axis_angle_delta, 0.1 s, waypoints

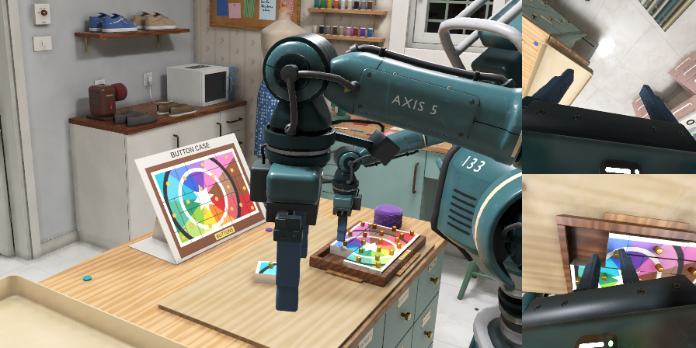R 317 -491 944, 0 0 -100, -8 -100 0, 30. L 371 451 1291, 0 0 -100, 0 100 0, 110. Base. Camera 328 1016 1569, 13 -95 -30, -99 -15 2

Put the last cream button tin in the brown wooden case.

right position: 7.8 6.6 0.6; rotation: -0.90 0.30 0.32 0.1
left position: 0.1 0.0 -0.1
base: 0.0 0.0 0.0
